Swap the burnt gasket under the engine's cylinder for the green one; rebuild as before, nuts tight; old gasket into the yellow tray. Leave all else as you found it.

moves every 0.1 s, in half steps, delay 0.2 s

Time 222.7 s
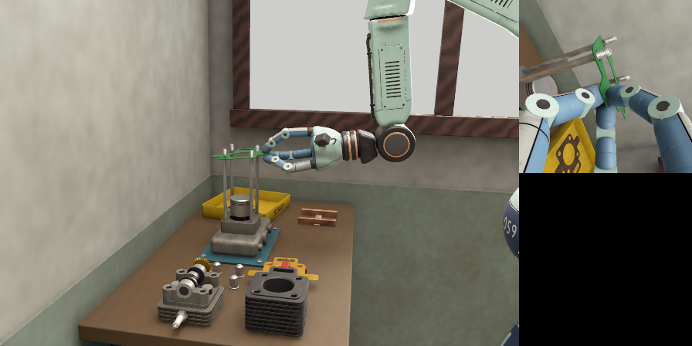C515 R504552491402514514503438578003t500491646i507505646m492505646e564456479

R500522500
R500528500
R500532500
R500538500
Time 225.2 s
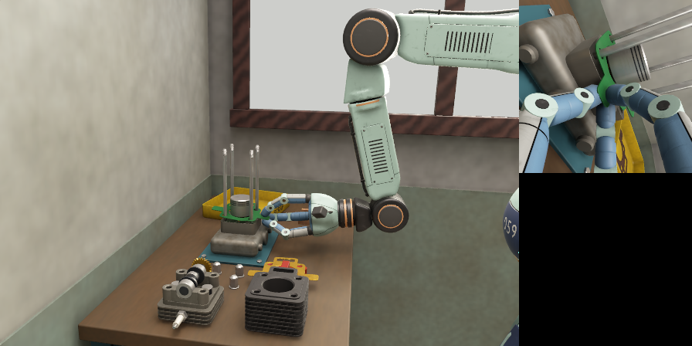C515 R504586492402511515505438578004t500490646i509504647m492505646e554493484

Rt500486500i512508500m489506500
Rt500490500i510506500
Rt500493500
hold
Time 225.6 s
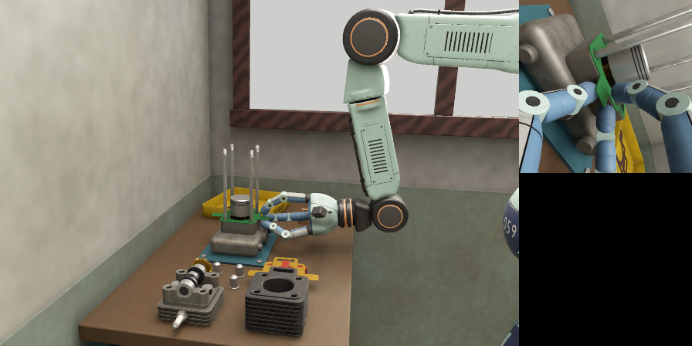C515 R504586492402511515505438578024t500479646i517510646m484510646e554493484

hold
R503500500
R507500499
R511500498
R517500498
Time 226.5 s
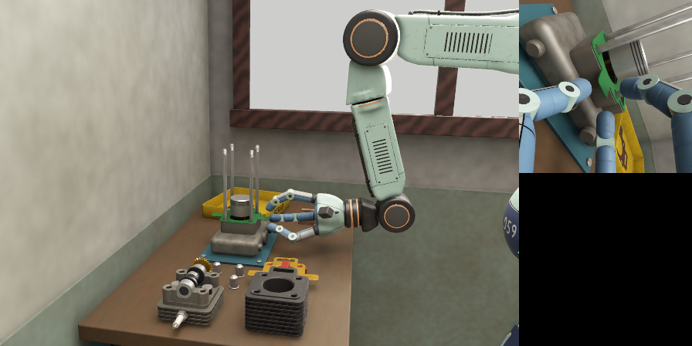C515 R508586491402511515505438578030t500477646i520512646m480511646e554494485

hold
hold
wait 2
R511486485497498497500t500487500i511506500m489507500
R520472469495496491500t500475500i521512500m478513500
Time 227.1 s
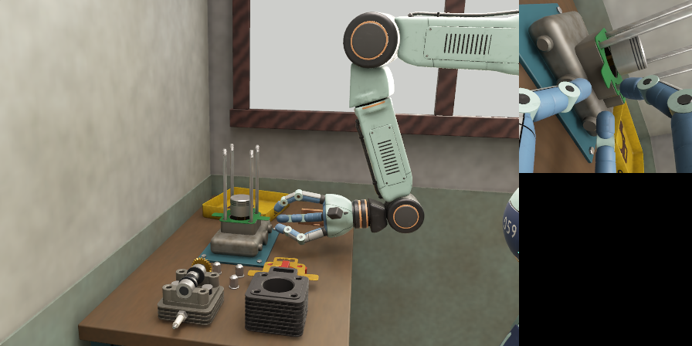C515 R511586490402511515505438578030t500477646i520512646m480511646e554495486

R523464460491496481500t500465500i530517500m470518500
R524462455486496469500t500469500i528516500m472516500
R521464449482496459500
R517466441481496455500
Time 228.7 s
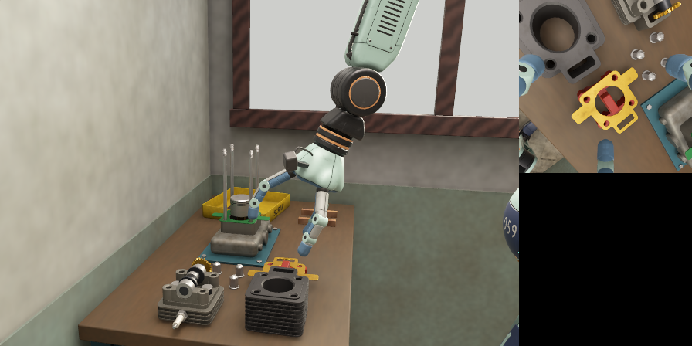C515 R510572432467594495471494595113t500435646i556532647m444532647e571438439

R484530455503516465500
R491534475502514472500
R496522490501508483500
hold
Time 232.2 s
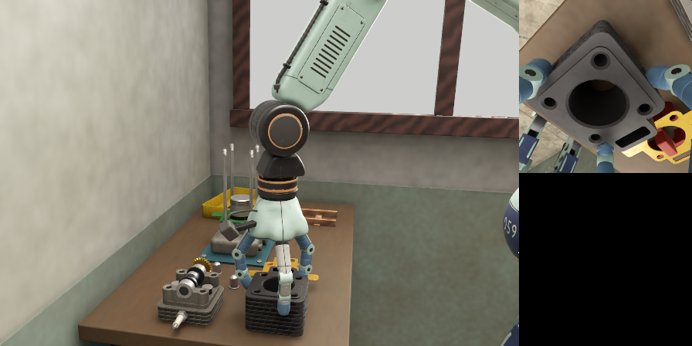C515 R506589419500600500485500599086t500442646i540523646m458524646e558458431

hold
R501496501t500538493
R500494500
R500488500
R500484500
R500478500
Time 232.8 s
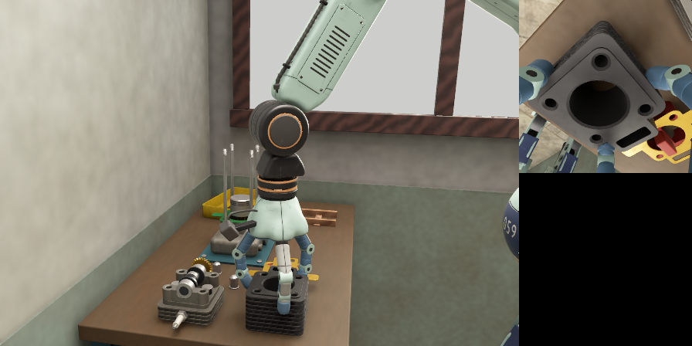C515 R507589419500600500485500599086t500443646i540524646m458525646e558458431

R500474500
R500472500
R500462500
R500460500
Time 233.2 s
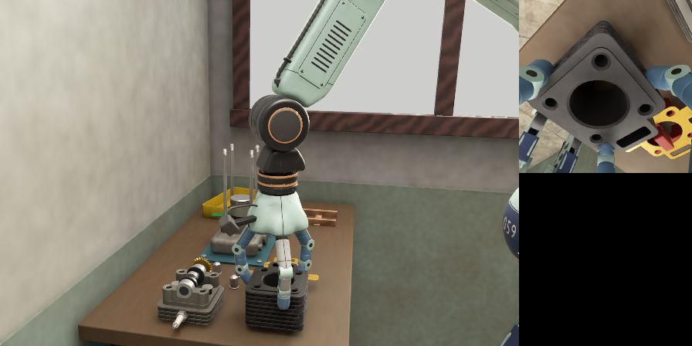C515 R506586419500600500485500599086t500443646i540524646m458525646e559456431

R501468499t500538492i458475480
R503480500
hold
hold
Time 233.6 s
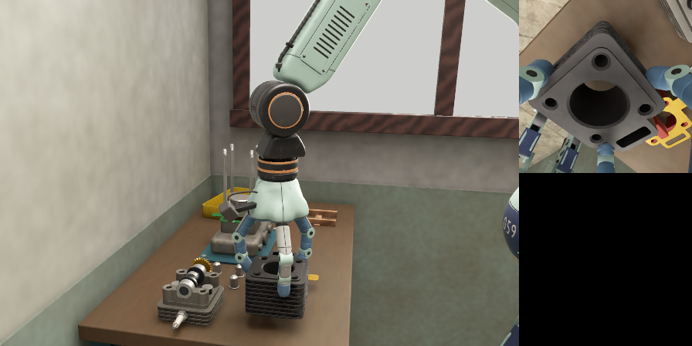C515 R506582419500600500485500599086t500443646i540524646m458525646e561452432

hold
R500482506
R498472513
R498464518
R497458521
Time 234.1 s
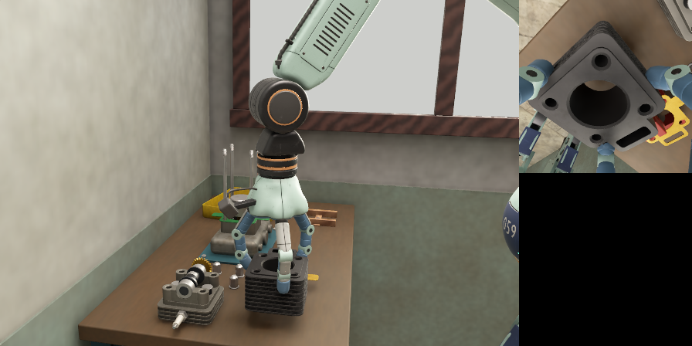C515 R506580420500600500485500599086t500443646i540524646m458525646e562451432

R494452524
R494448529
R494444532
R494440535500502500500
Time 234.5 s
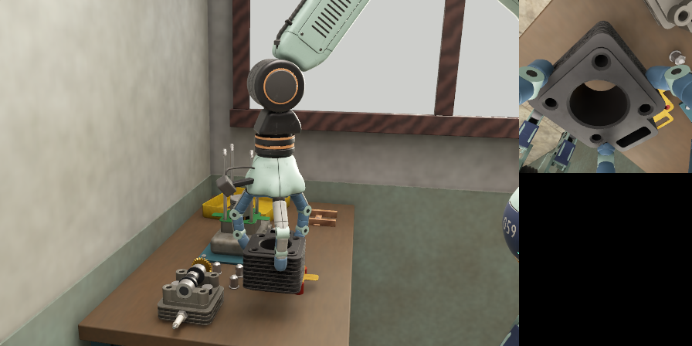C515 R505572425500600500484500599086t500443646i540524646m458525646e565447436

R491434538
R492428542
R490422546
R490420546
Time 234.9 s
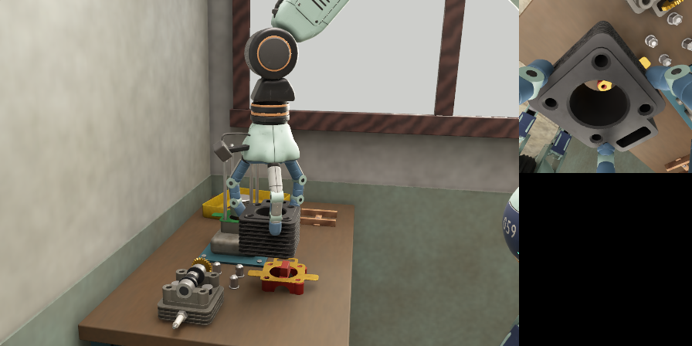C515 R503560434500600500485500599086t500443646i540524646m458525646e569440441

R489420548
R490424549
R490424552
R488428556
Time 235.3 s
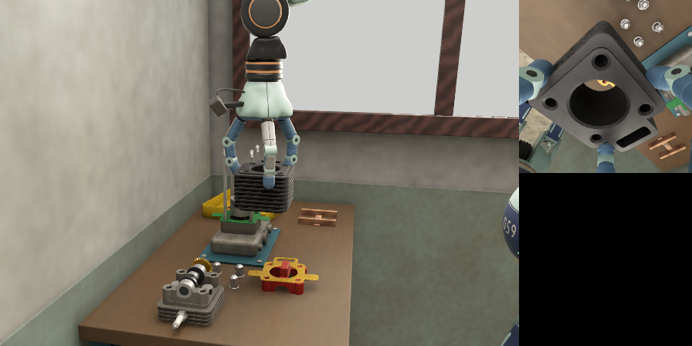C515 R500545445500600500485500599086t500443646i540524646m458525646e574435446

R487434560500502500500
R485442564
R485452570
R483460574
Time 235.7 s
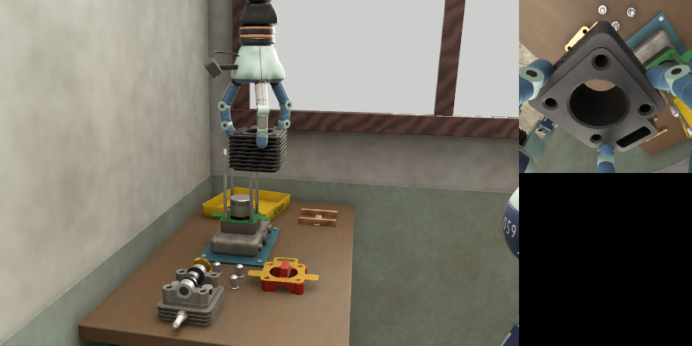C515 R497532458500600500486500599086t500443646i540524646m458525646e576433451

R483474574
R485484573
R488490564
R487490560
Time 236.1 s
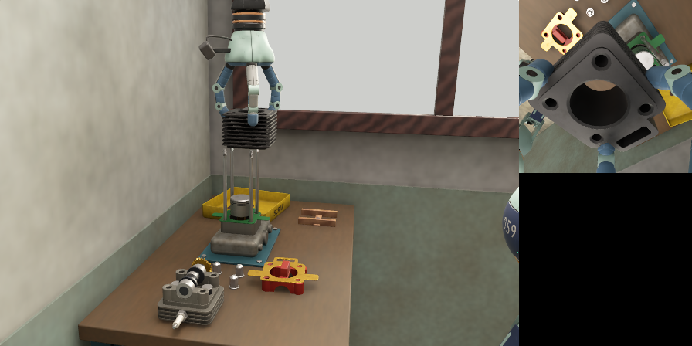C515 R493528474500600500486500599086t500443646i540524646m458525646e574436458

R489490550
R490490546
R492492539
R494494532
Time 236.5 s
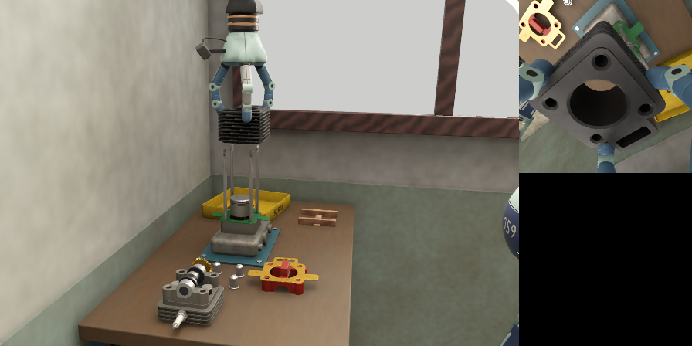C515 R490528486500600500486500599086t500443646i540524646m458525646e571440463

R496496525
R498496518
R500494508
R501490501
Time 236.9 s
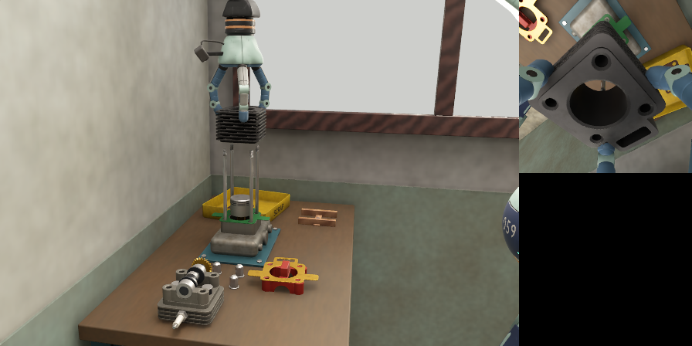C515 R489530493500600500486500599086t500443646i540524646m458525646e569443467

hold
hold
R501488499499500501500
hold
R503494497
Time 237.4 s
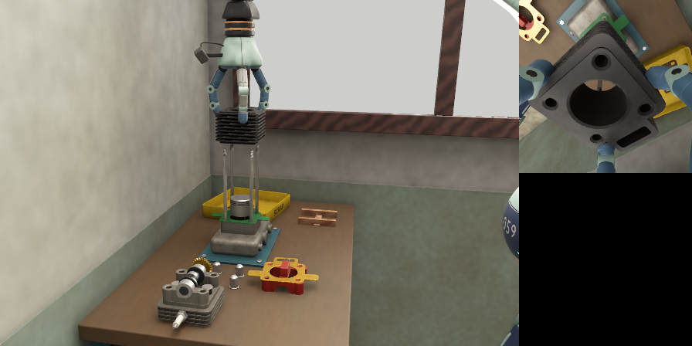C515 R489530493499600500486500599086t500443646i540524646m458525646e569444467

R503498497
R501500499
R501500499
R503502500
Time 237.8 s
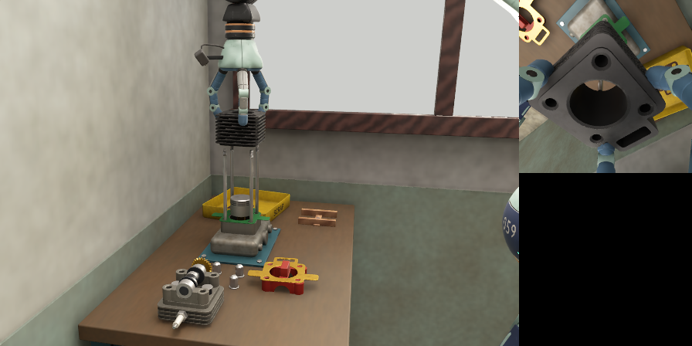C515 R489532493499600500486500599086t500443646i540524646m458525646e569444467

R503500500
R501500499
R501500499
R501502499
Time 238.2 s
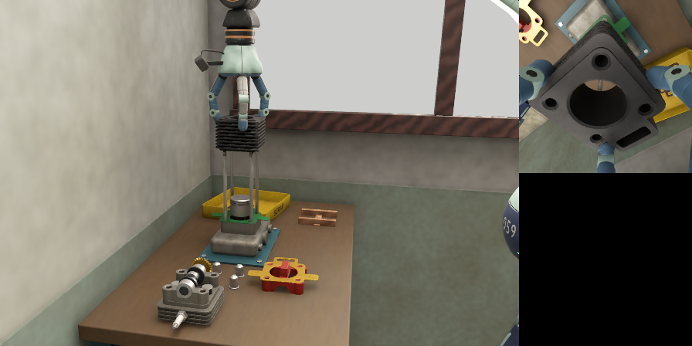C515 R489535493499600500486500599086t500443646i540524646m458525646e568445467

R503502497
R504504499
R501504499
R501508499
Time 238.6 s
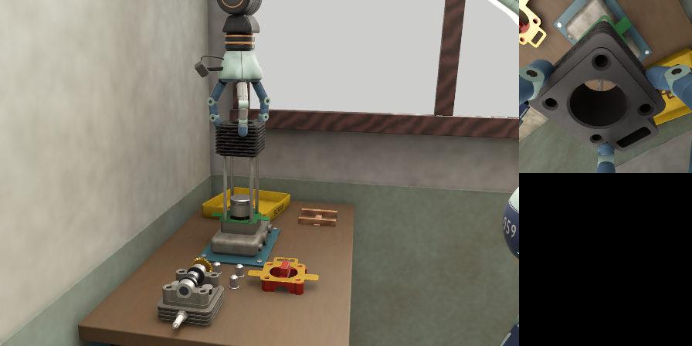C515 R489537493499600500486500599086t500443646i540524646m458525646e568445467

R501512499
R501520499
R501528499
R501534499
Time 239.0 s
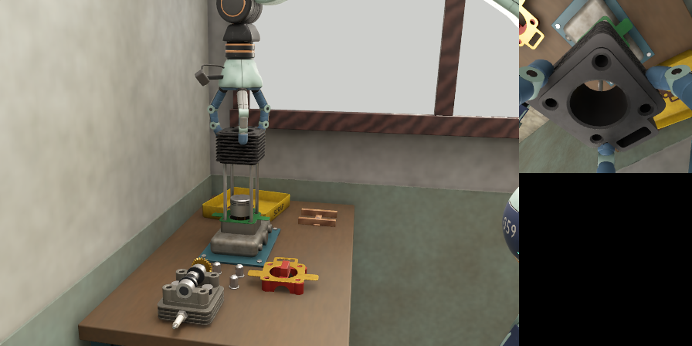C515 R489542493499600500486500599086t500443646i540524646m458525646e566447468

R501540499
R501542499
R501540499
R501528499
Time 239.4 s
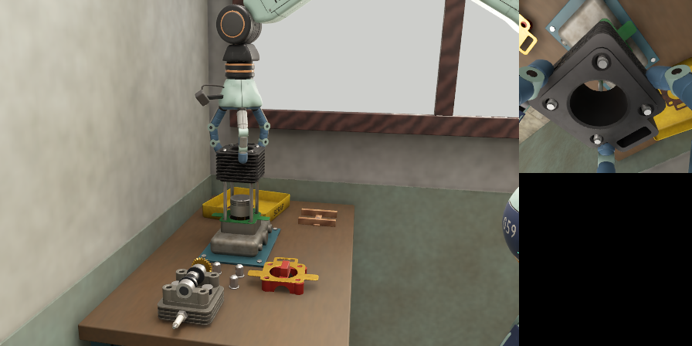C515 R489553493500600500486500599086t500443646i540524646m458525646e563452468

R501518499
R501522499
R500522497500500500500
R500522497
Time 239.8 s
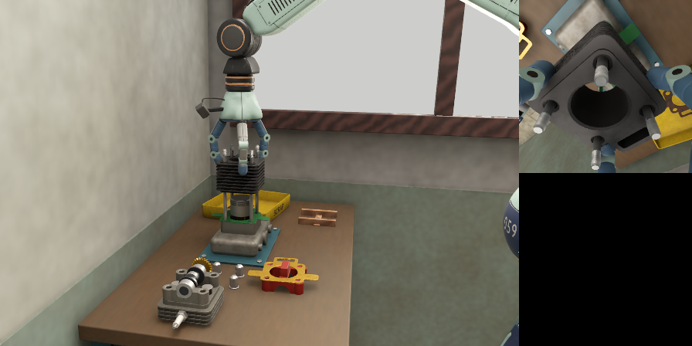C515 R489557493499600499486501599086t500444646i540525646m458526646e562454469

R501522499
R501526499
R500528497
R502532496
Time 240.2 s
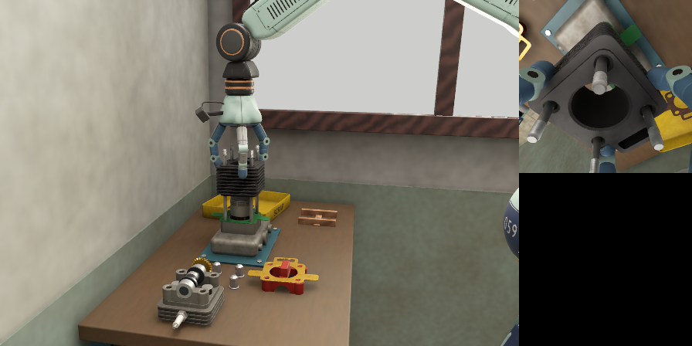C515 R489559493500600498486502599085t500445646i540525646m458527646e561456469

R503538497
R500544497
R500548497
R500546497
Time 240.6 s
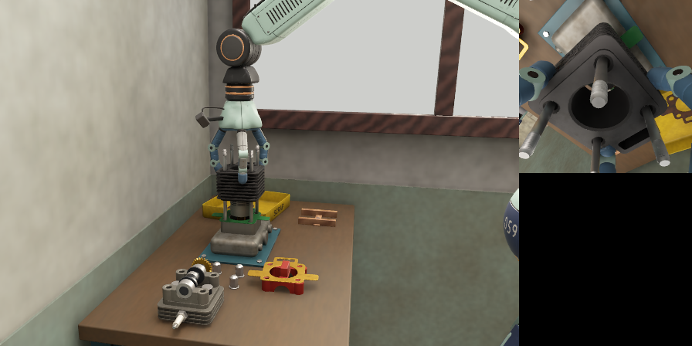C515 R489562493500600498486502599085t500445646i539525646m458527646e560457470

R500538497
R503532497
R503528497
R501524499
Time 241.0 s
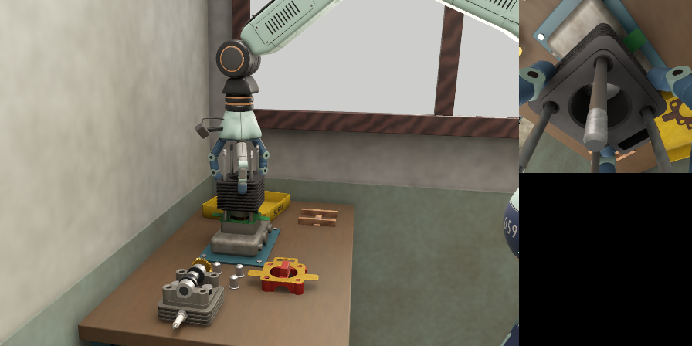C515 R489567493500600499486501599085t500445646i539525646m458527646e559460470

hold
R502518496
hold
R502516496
R502508496
R503498497
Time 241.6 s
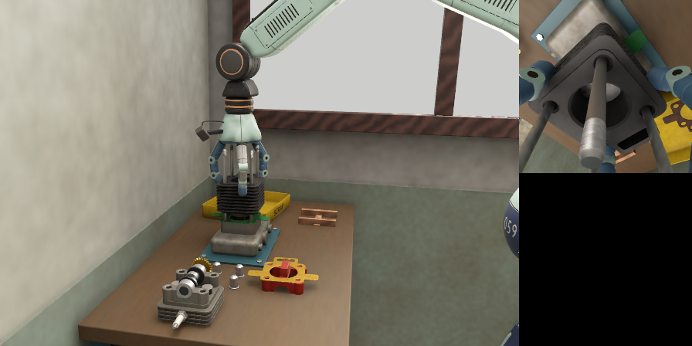C515 R489568493500600498486501599085t500445646i539525646m458526646e559460470

R503496497
hold
hold
R502504496t500519498i477486494m523486495
Rt500499500i499500500m500500501
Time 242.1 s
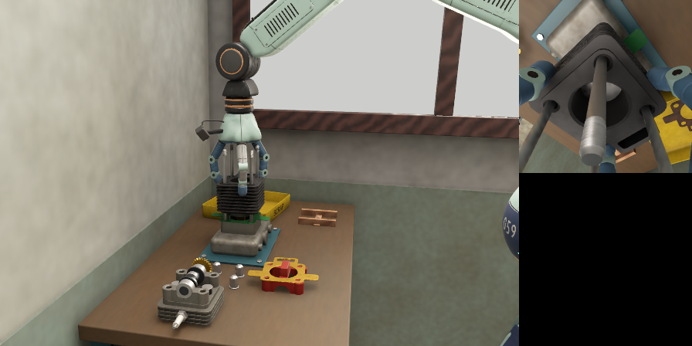C515 R489567493500600498486502599085t500445646i540525646m458527646e559460470

Rt500498500i502501500m498501500
Rt500496500i503502500m497502500
Rt500491500i512506500m491505500
Rt500490500i515506499m489505500
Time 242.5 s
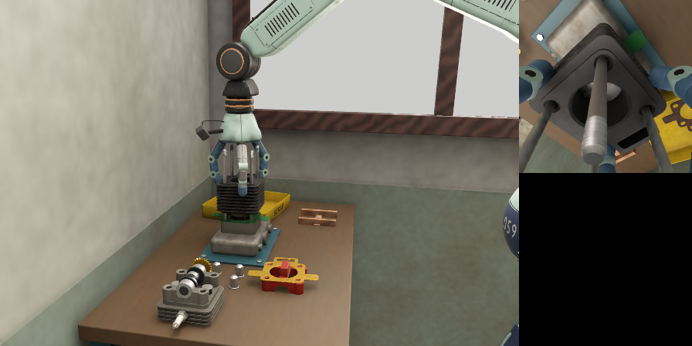C515 R488567493500600499486501599092t500442646i542527647m455528646e559459470

Rt500496501i511504500m488504500
Rt500501501m492502500
Rt500503501m495500500
Rt500502500
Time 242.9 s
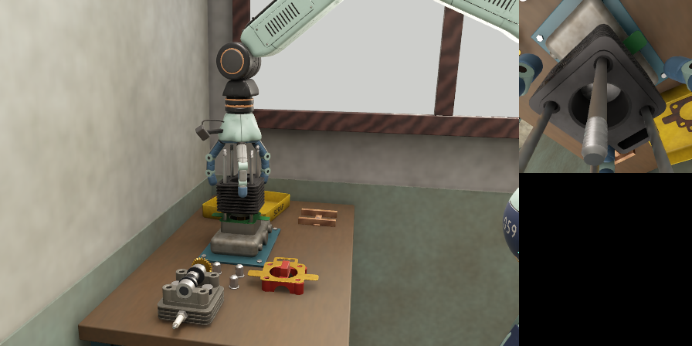C515 R488567493499600499486501599114t500435646i555532647m443534646e559459470

R503502497m500499500
R503496497m501498501
R503488497m502498501
R504480499m503498501
R503474500m503498500
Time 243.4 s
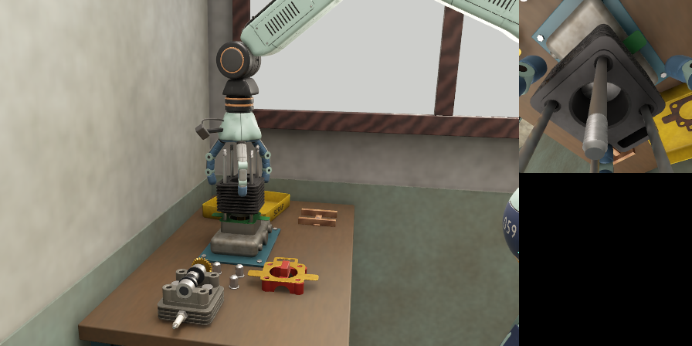C515 R488566492499600499486501599113t500437646i555532647m442533647e560458470

R500470500m503499500
R500478500
R500490500
hold
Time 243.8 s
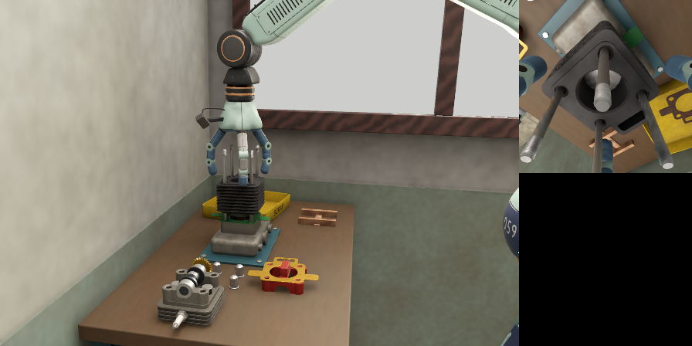C515 R489560492499600499486501599111t500437646i555532647m445531647e561455469

hold
Rt500511500i490494500m510495500
hold
Rt500510500i490494500m510495500
Rt500505500i490494500m510494500
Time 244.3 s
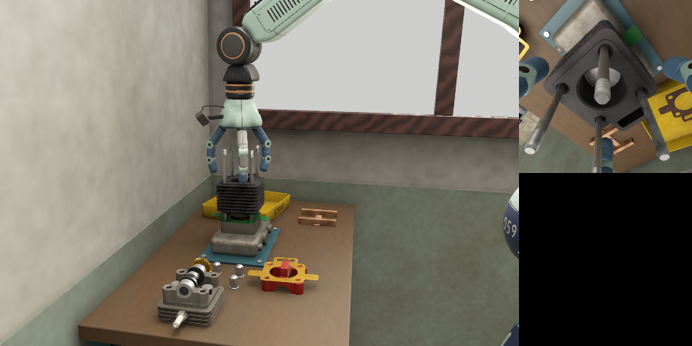C515 R489560492499600499486501599096t500445647i549528647m452528647e561455469

Rt500503500i490494500m510494500
Rt500504500i490494500m510494500
Rt500506500i490494500m499500500
Rt500512500i491495500
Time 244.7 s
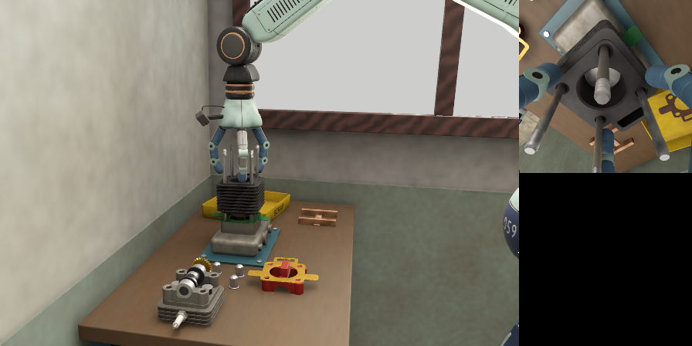C515 R489560492499600499486501599077t500450646i538522647m460523647e561455469

Rt500512500i495497500
Rt500512500i496498500
Rt500504499i491495497m511493498
Rt500513495i477487489m527484492
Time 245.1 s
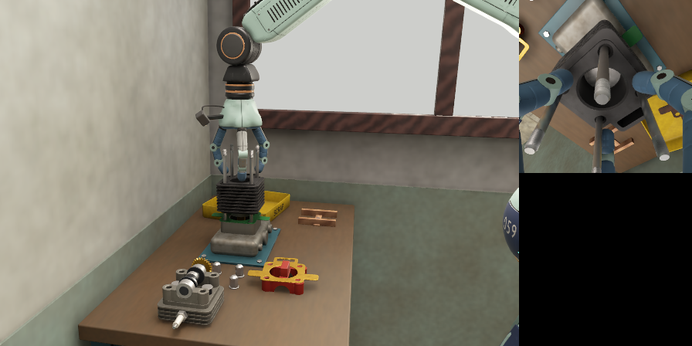C515 R489560492499600499486501599064t500463647i530517647m458524647e561455469

Rt500523490i466480480m540477483
Rt500529487i468481479m541474478
Rt500492504i518510508m491502505
Ri527517515m475510513
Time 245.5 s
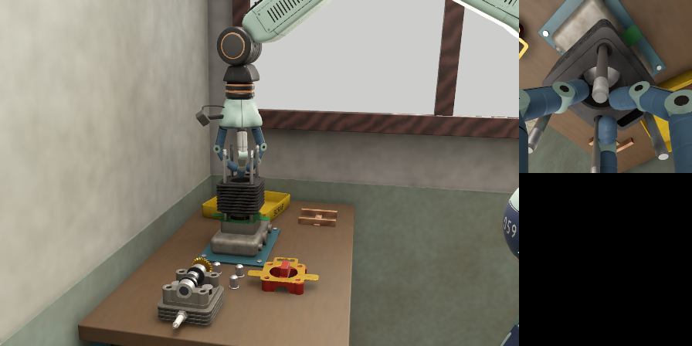C515 R489560493499600499486501599002t500486638i500499631m492508636e561455469

Rt500482508i528518514m470512512
Rm476508506
R503500500t500499500m483504502
Ri502501501m488501501
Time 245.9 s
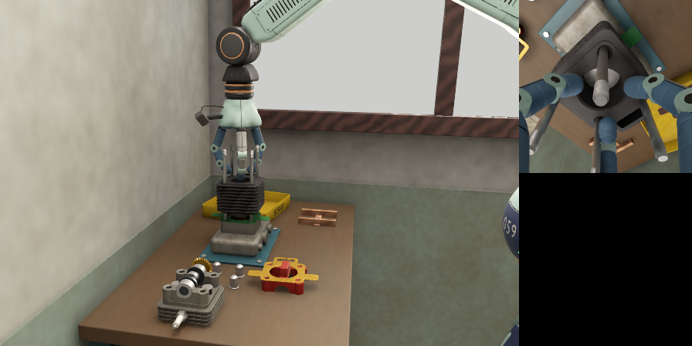C515 R488560492499600499486501599051t500468647i526516646m469520648e561455469

Rt500499500m492498500
Rt500499500m495496499
R503500497501490499500m496495499
R500500494501470499500m497494499
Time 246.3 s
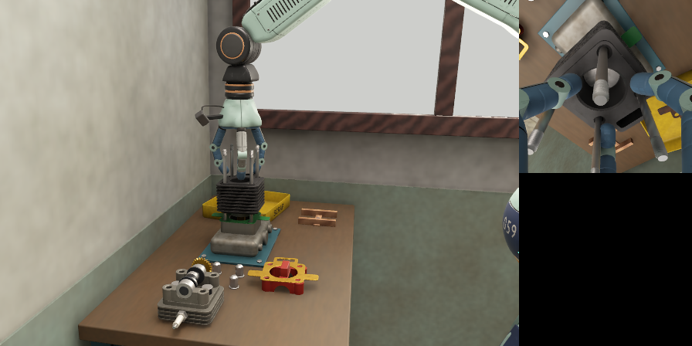C515 R488560492499600499486501599056t500468647i529517647m465522649e561455469

R500502494500466500500m499494499
R500506497500482500500m501495499
R501510499m504496499
R501512499m505496499
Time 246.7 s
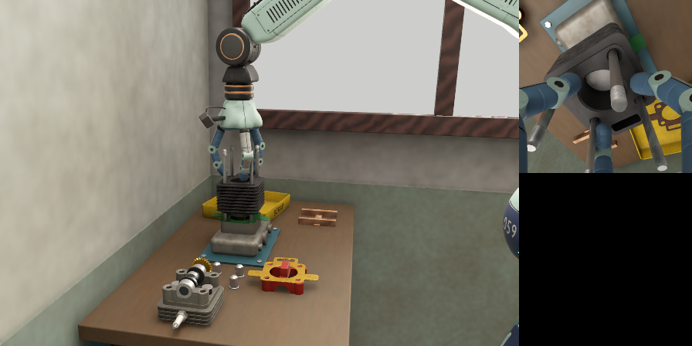C515 R488561492499600500467500594055t500467647i529517647m463517648e561456469

R500512500m505497499
R500514500m505497499
R500518500m505498499
R500522500t500499501
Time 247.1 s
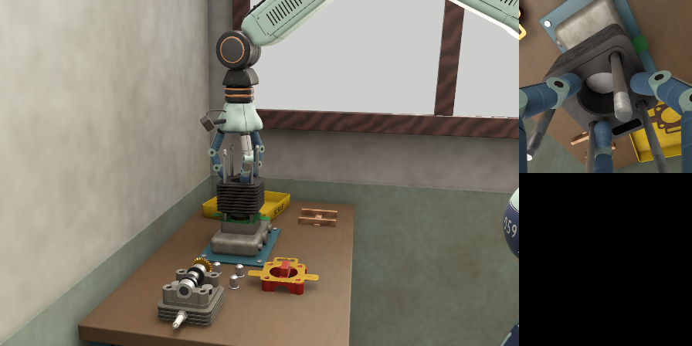C515 R489562491499600500467500594051t500468646i529517647m468516647e561456469

R500524500m504499500
R500526500
R500528500t500498502
R499530501
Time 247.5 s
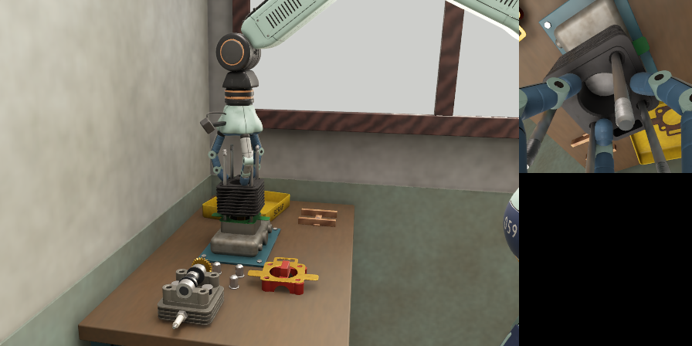C515 R489563491500600499467501594049t500468646i529517647m472515646e560457469

R499530501m501501501
R500532503t500497502
R501530501
R501530501m500502501
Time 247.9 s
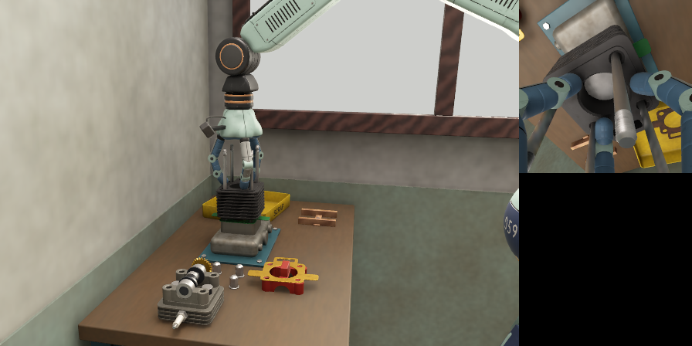C515 R488566491500600499467501594048t500468646i529517647m473514646e559459469

Rm500503501
hold
Rt500497502m499504502
Rt500496502
hold
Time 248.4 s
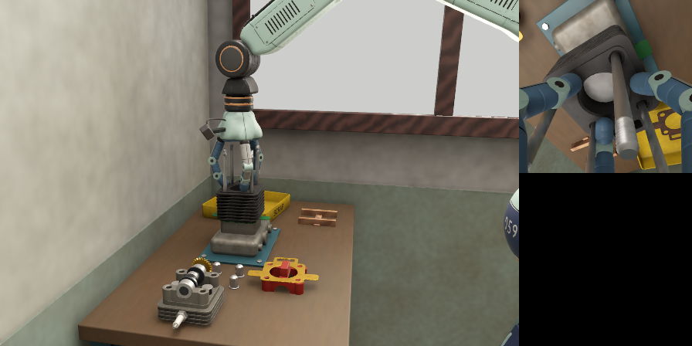C515 R488566491500600499468501595048t500468647i529517647m473514646e559459469

R501522501m498505502
R501512501
R501502501m498506502
R500490500t500495501m497505501
R500478500
R499468501t500501499m499499499
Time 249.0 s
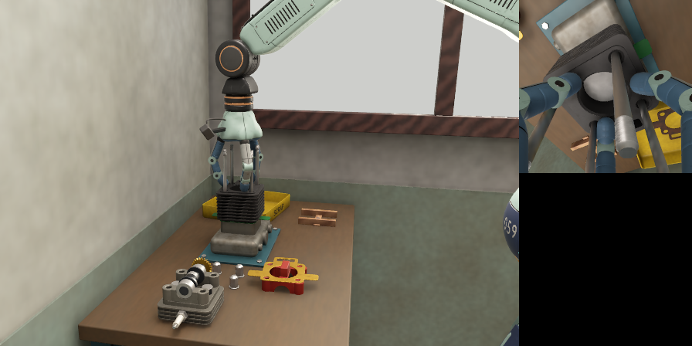C515 R489566491500600499467501595051t500466648i529517647m472518648e560458469

R501476501t500503499m501497499
R500490500m501497499
hold
hold
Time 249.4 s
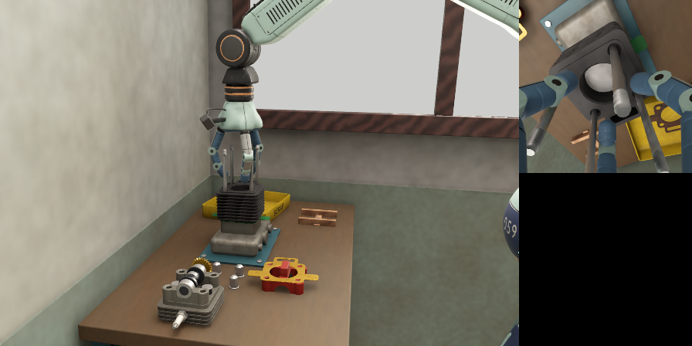C515 R489560492500600500467500594052t500465647i529517647m471518647e561455468

hold
R500510500
R500520500
R500522500
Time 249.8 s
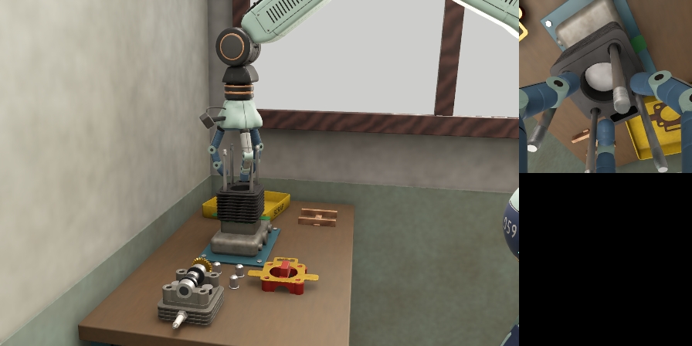C515 R488561491500600500467500595051t500466647i529517647m471517647e561456468

R500520500
R500518500
R500516500
R500516500
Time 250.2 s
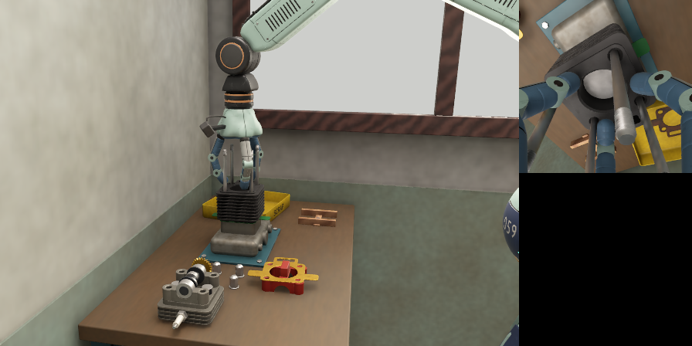C515 R488566491500600500467500595051t500466647i529517647m471517647e560458469

R501520501t500501500
R501524501
R500530500
R500534500m500499501
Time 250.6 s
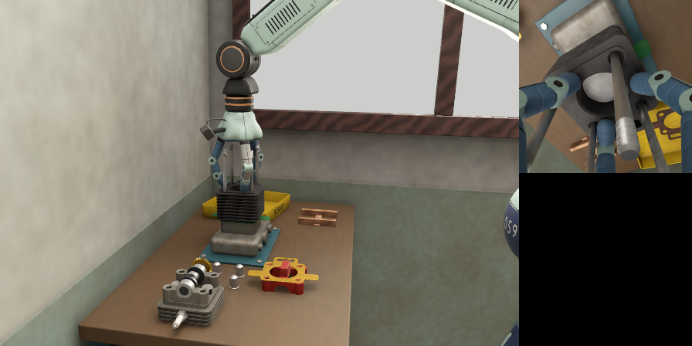C515 R488566491500600499467500595051t500467646i529517647m471517646e559459469

R500538500i499499500
Rt500504499i494496498m505497499
Rt500508498i489493497m510494498
Rt500513496i484490494m515491495
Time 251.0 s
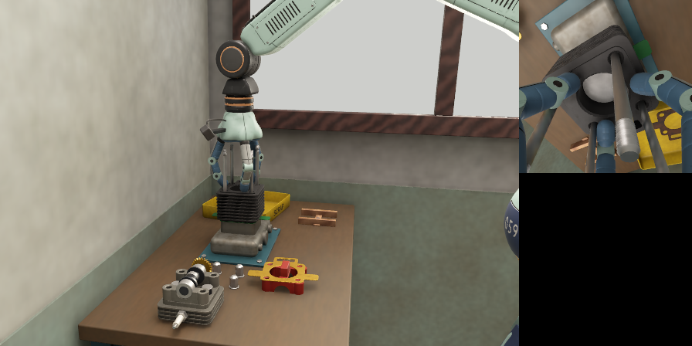C515 R488566491500600499467501594051t500466646i528516646m471517645e559460469

Rt500515497i485491494m516490495
R498528507t500515497i487492494m514491494
R498504507t500514497i490495495m510493495
R498480507t500509499i499500501m501498500
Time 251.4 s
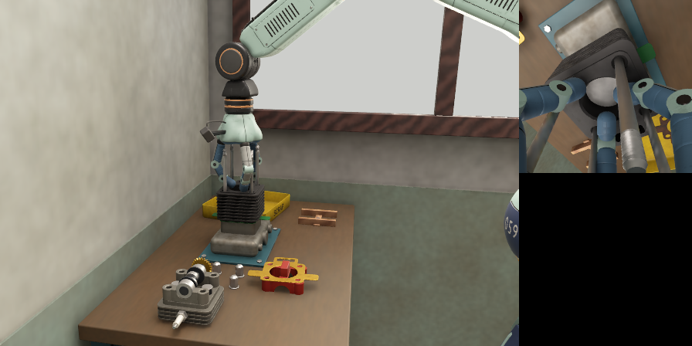C515 R489567490500600497467503594021t500473643i511506640m487509641e559460470

R499454501t500506500i498499501m501498501
R501440499t500504500i498499501m502498501
R501436499t500494505i509505507m493504507
R499432501t500495504i507504505m494504505
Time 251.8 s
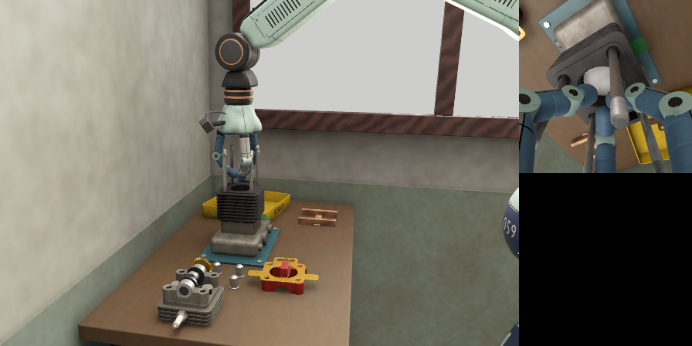C515 R488559491500600500467500594006t500486642i507504640m491505640e561455468

R499430501t500507498i492495496m509495496
R503432500t500500501i505502502m497502502
R503458497t500498502i505503503
hold
